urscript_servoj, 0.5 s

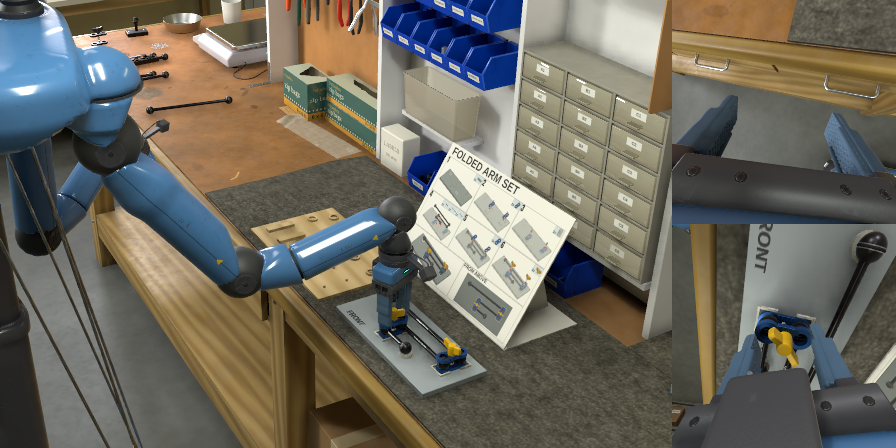R joints 16 30 80 0 -109 -126, 583 -363 66, 0 0 -100, 94 33 0, 55. L joints 29 -12 132 0 -85 146, 419 402 101, 51 29 -81, 0 -94 -33, 94. Torso joints 807. Base. Camera -434 -1686 1192, 48 73 -48, 83 -55 0
servoj([0.2852, 0.5194, 1.3893, -0.0010, -1.9100, -2.1947]) # right
rq_move(106) # right
servoj([0.5007, -0.2011, 2.3047, -0.0049, -1.4768, 2.5491]) # left
rq_move(0) # left
set_torso([0.807])
set_base([0.000, 0.000, 0.0000])

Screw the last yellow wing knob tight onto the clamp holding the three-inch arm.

servoj([0.2883, 0.5206, 1.3891, 0.0077, -1.9108, -2.5914]) # right
rq_move(253) # right
set_base([0.000, 0.000, 0.0001])
